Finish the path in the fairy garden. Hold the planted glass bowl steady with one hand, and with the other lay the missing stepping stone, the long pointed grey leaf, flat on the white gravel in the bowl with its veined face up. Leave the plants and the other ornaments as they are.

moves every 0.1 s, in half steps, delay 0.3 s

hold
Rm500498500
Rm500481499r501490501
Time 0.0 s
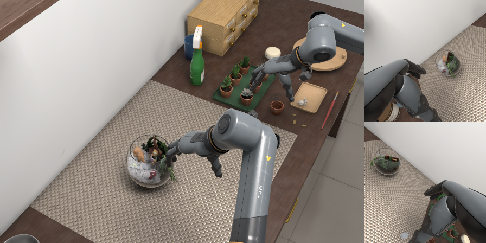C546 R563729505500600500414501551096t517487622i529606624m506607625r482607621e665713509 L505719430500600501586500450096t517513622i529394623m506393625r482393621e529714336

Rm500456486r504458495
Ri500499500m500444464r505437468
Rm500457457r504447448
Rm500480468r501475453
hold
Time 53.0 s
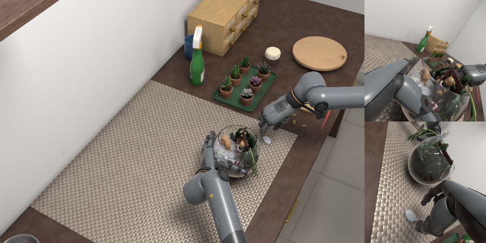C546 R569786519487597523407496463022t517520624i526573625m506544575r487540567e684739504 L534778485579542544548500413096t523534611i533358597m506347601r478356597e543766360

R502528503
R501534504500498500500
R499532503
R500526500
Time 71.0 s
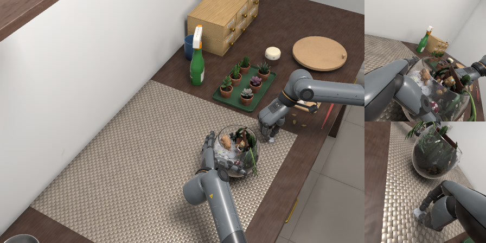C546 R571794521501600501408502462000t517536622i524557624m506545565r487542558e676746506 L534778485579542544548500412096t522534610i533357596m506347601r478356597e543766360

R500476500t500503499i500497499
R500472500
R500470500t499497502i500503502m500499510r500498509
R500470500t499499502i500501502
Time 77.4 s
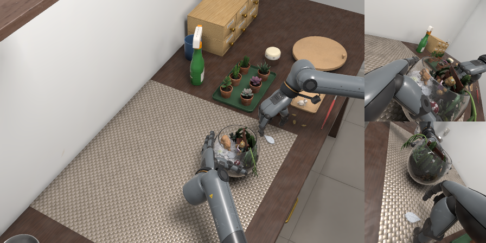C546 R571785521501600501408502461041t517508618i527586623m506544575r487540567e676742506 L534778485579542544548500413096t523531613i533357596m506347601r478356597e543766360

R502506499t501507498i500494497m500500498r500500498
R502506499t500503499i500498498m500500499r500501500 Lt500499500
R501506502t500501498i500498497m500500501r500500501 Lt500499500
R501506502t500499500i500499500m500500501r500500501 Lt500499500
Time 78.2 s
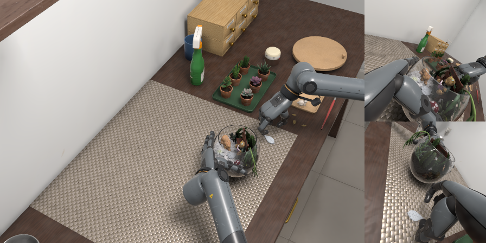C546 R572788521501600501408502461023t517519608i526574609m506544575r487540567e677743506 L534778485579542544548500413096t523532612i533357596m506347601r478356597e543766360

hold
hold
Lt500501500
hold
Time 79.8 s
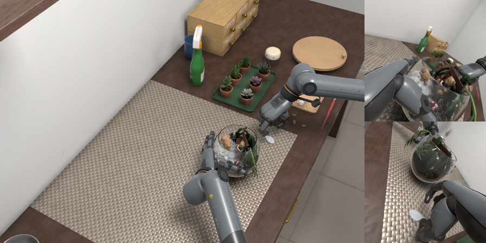C546 R572789520501600501408502460022t517520607i526572609m506544575r487540567e677743506 L534778485579542544548500413096t523534610i533357596m506347601r478356597e543766360

hold
hold
hold
hold
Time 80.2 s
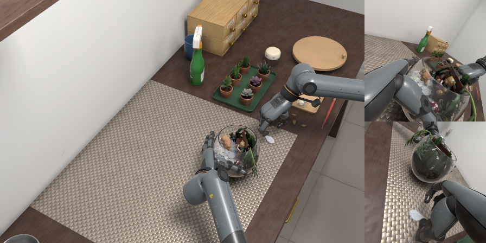C546 R572789520502600501408502460022t517520607i526572609m506544575r487540567e677743506 L534778485579542544548500413096t523535610i533357596m506347601r478356597e543766360

hold
hold
hold
hold
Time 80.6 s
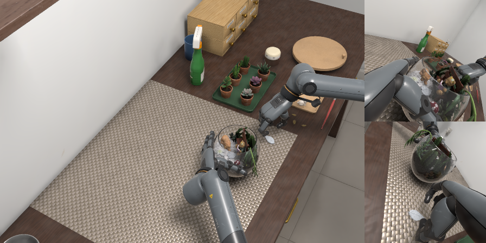C546 R572789520502600501408502460022t517520607i526572609m506544575r487540567e677743506 L534778485579542544548500413096t523535610i533357596m506347601r478356597e543766360

hold
hold
hold
hold
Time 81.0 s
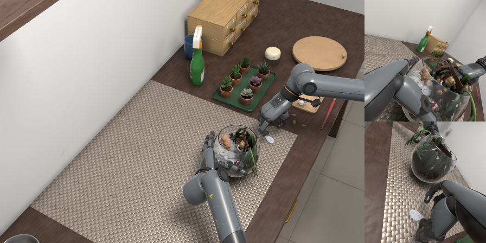C546 R572789520501600501408502460022t517520607i526572609m506544575r487540567e677743506 L534778485579542544548500413096t523535610i533357596m506347601r478356597e543766360

hold
hold
hold
hold
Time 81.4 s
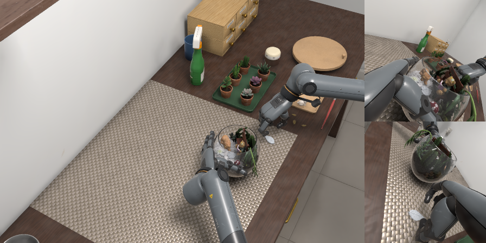C546 R572789520501600501408502460022t517520607i526572609m506544575r487540567e677743506 L534778485579542544548500413096t523535610i533357596m506347601r478356597e543766360

hold
hold
hold
hold
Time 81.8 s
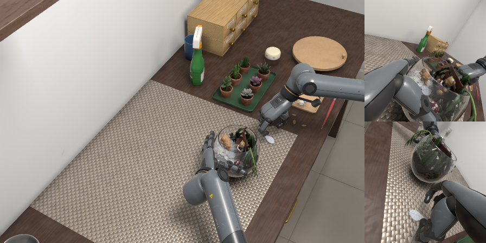C546 R572789520501600501408502460022t517520607i526572609m506544575r487540567e677743506 L534778485579542544548500413096t523535610i533357596m506347601r478356597e543766360

hold
Ri500500501
Rt500498504i500503506
Rt499490512i501513514
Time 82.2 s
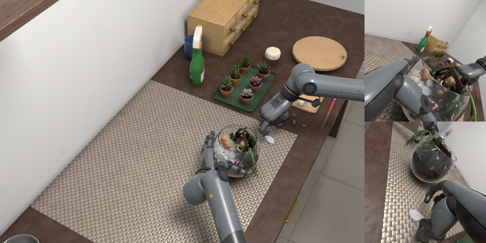C546 R572789520501600501408502460022t517520607i526572609m506544575r487540567e677743506 L534778485579542544548500413096t523535610i533357596m506347601r478356597e543766360

Rt499477515i502525514
Rt500472511i502528508
Rt501477503
Rt501488499
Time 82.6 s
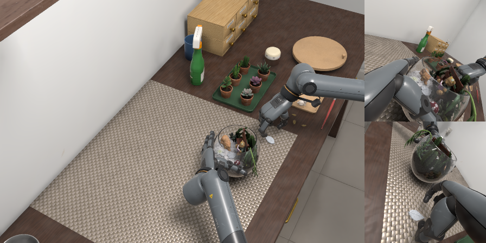C546 R572789520502600501408502460038t516510619i527587623m506544575r487540567e677743506 L534778485579542544548500413096t523535610i533357596m506347601r478356597e543766360

Rt500495499
hold
hold
hold
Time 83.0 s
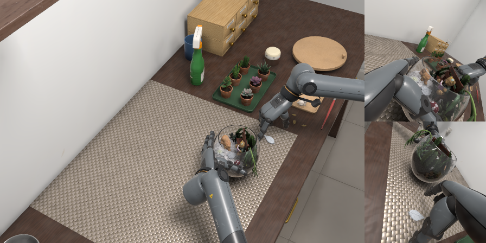C546 R572789520501600501408502460070t517488622i529605624m506544575r487540567e677743506 L534778485579542544548500413096t523535610i533357596m506347601r478356597e543766360

hold
R502500499501500502500t500504501i500496501
R502502499504500502500t500509502i499490501
R502502499506498501500t500511502i499489501
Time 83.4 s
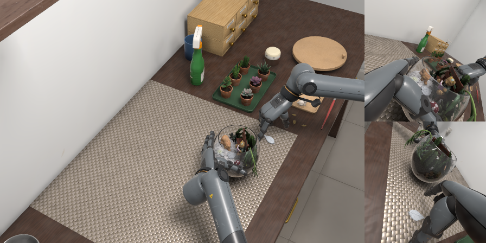C546 R572789520502600501408502460071t517487622i529604624m506544575r487540567e677743506 L534778485579542544548500413096t523535610i533357596m506347601r478356597e543766360

R500502500t500512500i499491499
R500502500503498501500t500511500i499492499
R502504499504498502500t500510500i499490500
R501502497504500502500t500512500i499488500
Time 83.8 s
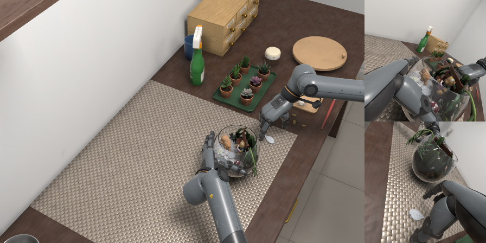C546 R572789520501600504409502459055t517497624i528593626m506544575r487540567e678743506 L534778485579542544548500413096t523535610i533357596m506347601r478356597e543766360

R500502500504500502500t500512500i499488500
R502502499506498501500t500510500i499490500
R502502499t500508500i500495500
R502502499503498501500t500499500i500497500
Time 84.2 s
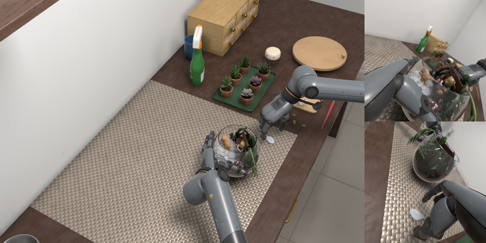C546 R572789520499600506409502459036t517510624i527581625m506544575r487540567e678743506 L534778485579542544548500413096t523535610i533357596m506347601r478356597e543766360

R499504498504498502500t500509498i499487497m500500498r500500498
Rt500501500i500499500m500500501r500500499
R502502499503500501500t500505499i500495499m500500499
R502506499503500501500t500499500i501506501m500500501r500500501
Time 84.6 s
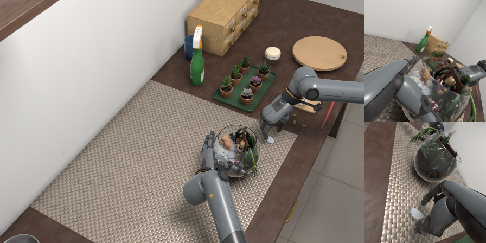C546 R572790520499600509409503458025t517517624i526573625m506544575r487540567e679743505 L533778485579542544548500413096t523535610i533357596m506347601r478356597e543766360

R500508500
R500508500
R500506500t500499501
hold
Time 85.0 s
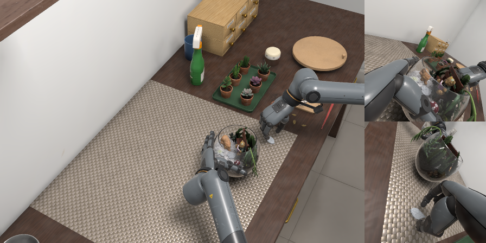C546 R572791520498599511410503457019t517522623i526569624m506544574r487540566e680743505 L534778485579542544548500413096t523535610i533357596m506347601r478356597e543766360

hold
hold
hold
hold
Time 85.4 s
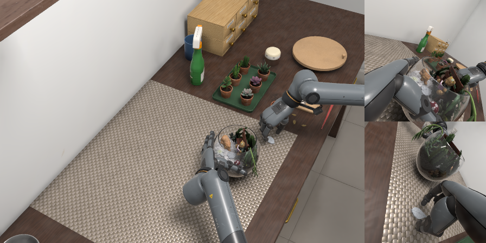C546 R572792520498599511410503457021t517520624i526572625m506544575r487540567e680743505 L534778485579542544548500413096t523535610i533357596m506347601r478356597e543766360

hold
hold
hold
R500508500
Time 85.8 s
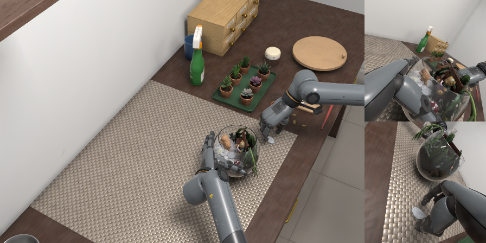C546 R572792520498599511410503457021t517520624i526572625m506544575r487540567e680743505 L534778485579542544548500413096t523535610i533357596m506347601r478356597e543766360

R500518500
R500522500
R500518500
R502512499
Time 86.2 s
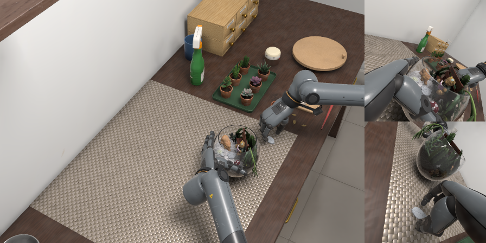C546 R572793520498599511410503457021t517520624i526572625m506544575r487540567e680743505 L534778485579542544548500413096t523535610i533357596m506347601r478356597e543766360

hold
hold
Ri500501501
Rt500505500i500499501
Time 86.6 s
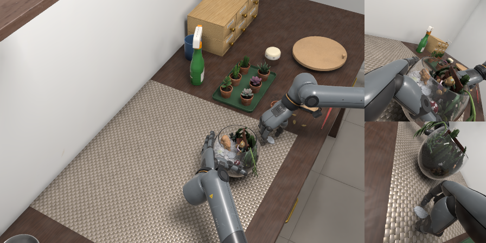C546 R572795520497599511410502457021t517520624i526572624m506544575r487540567e679745505 L534778485579542544548501413096t523535610i533357596m506347601r478356597e543766360

Rt500506500i500497501
Rt500506500i500496500
R503510501t500505500i500494500
Rt500505500i500494500
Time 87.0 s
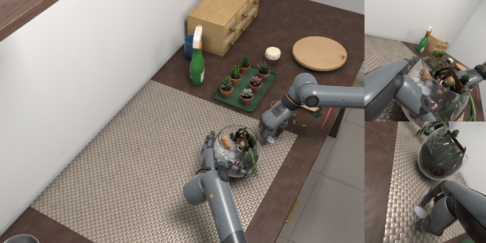C546 R572795520497599511410502457017t517524624i526571625m506544575r487540567e680745505 L534778485579542544548501413096t523535610i533357596m506347601r478356597e543766360

Rt500504500i500494500
Rt499505500i499492500
Rt499505500i499492499
Rt500505500i499491499
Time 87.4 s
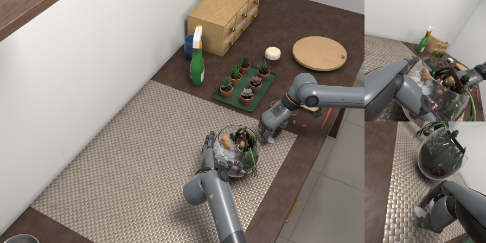C546 R572795520496599511410501457011t517529624i525568626m506544575r487540567e680745505 L534778485579542544548501413096t523535610i533357596m506347601r478356597e543766360

Rt500505500i499491499
Rt501506499i500497499
Rt500506499
Rt500506500
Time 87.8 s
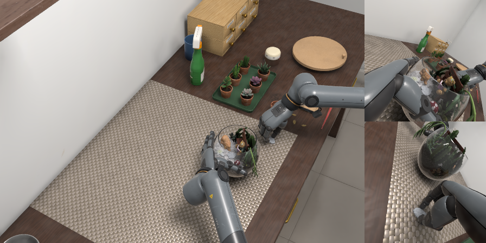C546 R572795520497599511410502457002t516534624i525562626m506544575r487540567e680745505 L534778485579542544548501413096t523535610i533357596m506347601r478356597e543766360

hold
Rt501502499i500495499
Rt501505497i499491497m500500498r500500498
Rm500500497r500500497
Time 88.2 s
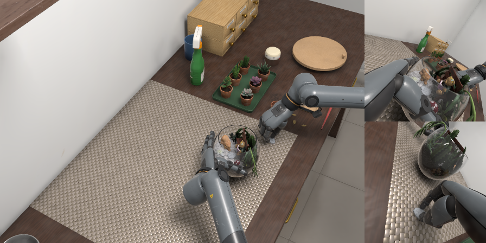C546 R572795520497599511410502457000t516539624i525562625m506544575r487540567e680745505 L534778485579542544548501413096t523535610i533357596m506347601r478356597e543766360

Rt501507498i499491498
Rt501508498i499491498m500500497r500500497
Rt501509497i499492498m500500497r500500497
Rt502510497i500491497m500500497
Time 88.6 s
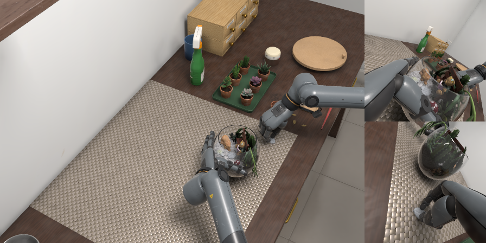C546 R572795520497599511410502457000t516538623i525560624m506544573r487541564e680745505 L534778485579542544548501413096t523535610i533357596m506347601r478356597e543766360

Rt502512496m500500497r500501497
Rt502513496i499490496m500500497
Ri499489496m500500497r500501498
Rt502515495i499488495m500500497r500501498
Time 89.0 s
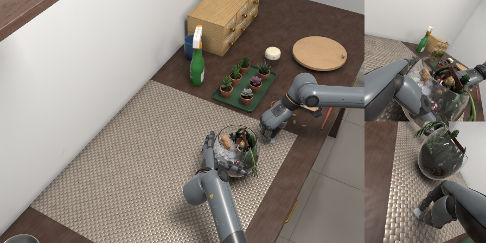C546 R572795520497599511410502457000t516538624i524558624m506544569r487541561e680745505 L534778485579542544548501413096t523535610i533357596m506347601r478356597e543766360

hold
hold
R501504502i499487495m500501498r500501498
R501498502
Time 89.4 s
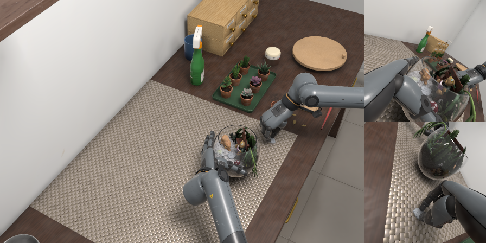C546 R572795520497599511410502457000t516539624i524557624m506544566r487542559e680745505 L534778485579542544548501413096t523535610i533357596m506347601r478356597e543766360

R501492502
R502488499
R502484499
R500482500
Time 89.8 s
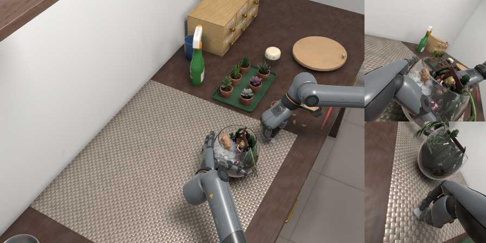C546 R572795520498599511410503457000t515539624i524558625m506545563r486543557e679745505 L534778485579542544548500413096t523535610i533357596m506347601r478356597e543766360

R500478500
R500478500
R500476500
R500476500
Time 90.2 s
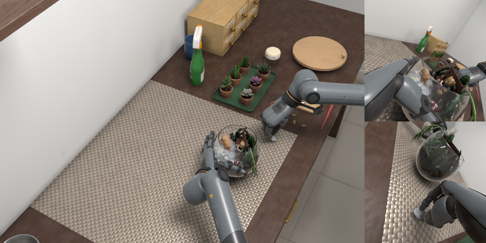C546 R572791520498599511410503457000t515539623i524558625m506545563r486543556e680743505 L534778485579542544548500413096t523535610i533357596m506347601r478356597e543766360

R500484500
hold
hold
hold
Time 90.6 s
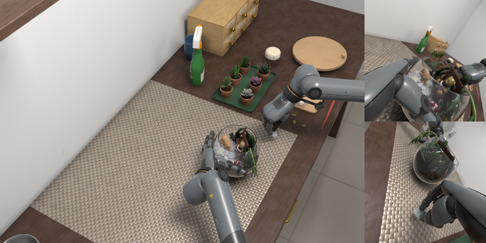C546 R572786520498599511410503457000t515539623i524558625m506545563r486543556e680741505 L534778485579542544548500413096t523535610i533357596m506347601r478356597e543766360

hold
hold
hold
hold
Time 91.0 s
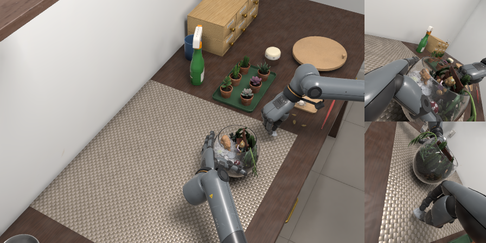C546 R572786520498599511410503457000t515539623i524558625m506545563r486543556e680741505 L534778485579542544548500413096t523535610i533357596m506347601r478356597e543766360

Lm500501501r500501501
Li500503503m500503504r500503503
Lt500499501
Lt500497502i500503503m500503504r500503503
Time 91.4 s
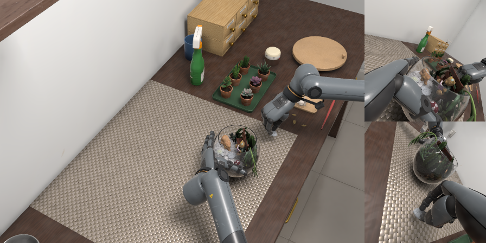C546 R572786520498599511410503457000t515539623i524558625m506545563r486543556e680741505 L534778485579542544548500413096t523535610i533357596m506347601r478356597e543766360

Lt501496503i500503503m500503503r500503503
Li500503503m500503503r500503503
Lm500503503r500503503
Lt500498502m500503503r500503503
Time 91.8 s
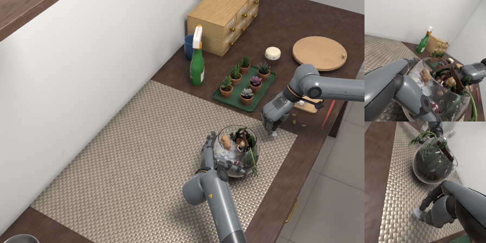C546 R572786520498599511410503457000t515539623i524558625m506545563r486543556e680741505 L533778485579542544549501413096t523534611i533361601m506351606r479360601e543766360

Lm500503503r500503503
Lm500504503r500503503
hold
hold
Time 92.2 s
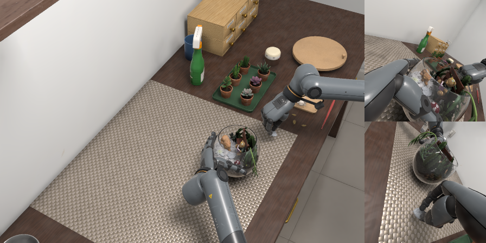C546 R572786520498599511410503457000t515539623i524558625m506545563r486543556e680741505 L533778485579542544549501413096t523532612i533362602m506354609r479363604e543766360

hold
hold
hold
hold
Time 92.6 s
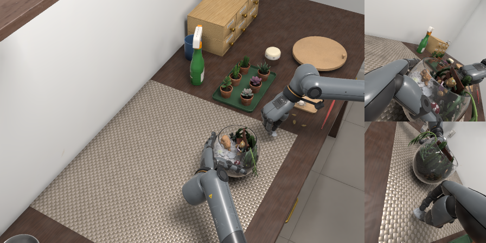C546 R572786520498599511410503457000t515539623i524558625m506545563r486543556e680741505 L533778485579542544549501413096t523531613i533362602m506357612r479365606e543766360

hold
hold
hold
hold
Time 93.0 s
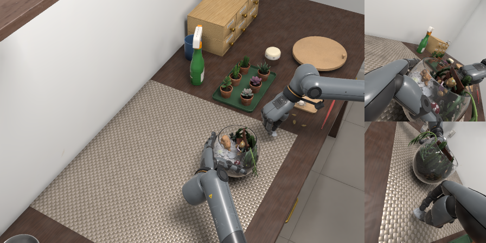C546 R572786520498599511410503457000t515539623i524558625m506545563r486543556e680741505 L533778485579542545549501413096t523531613i533362602m506357612r479365607e543766360

hold
hold
hold
hold
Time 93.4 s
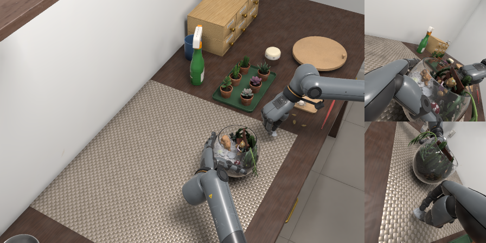C546 R572786520498599511410503457000t515539623i524558625m506545563r486543556e680741505 L533778485579542544549501413096t523531613i533362602m506357612r479365607e543766360

hold
hold
hold
hold
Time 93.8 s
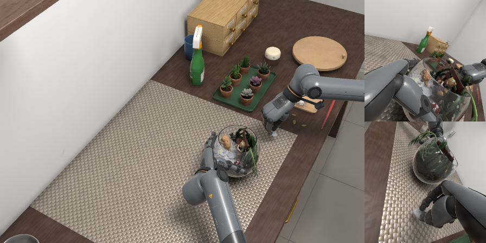C546 R572786520498599511410503457000t515539623i524558625m506545563r486543556e680741505 L533778485579542544549501413096t523531613i533362602m506357612r479365607e543766360

hold
hold
hold
hold
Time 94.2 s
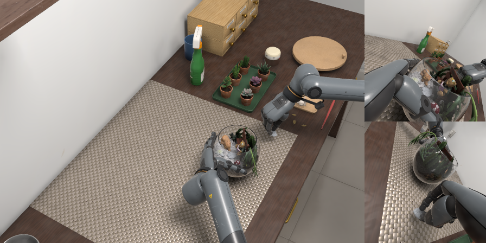C546 R572786520498599511410503457000t515539623i524558625m506545563r486543556e680741505 L533778485579542545549501413096t523531613i533362603m506357612r479365607e543766360

hold
hold
hold
hold
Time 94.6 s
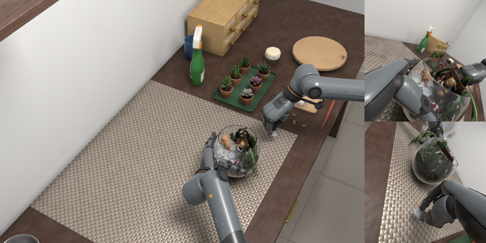C546 R572786520498599511410503457000t515539623i524558625m506545563r486543556e680741505 L533778485579542545549501413096t523531613i533362603m506357612r479365607e543766360

hold
hold
hold
hold
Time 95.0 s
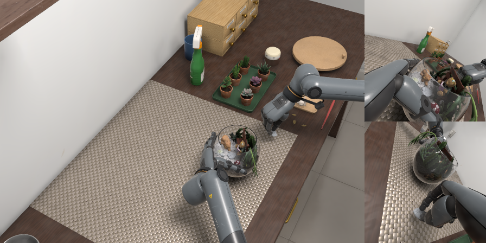C546 R572786520498599511410503457000t515539623i524558625m506545563r486543556e680741505 L533778485579542544549501413096t523531613i533362603m506357612r479365607e543766360

hold
hold
hold
hold
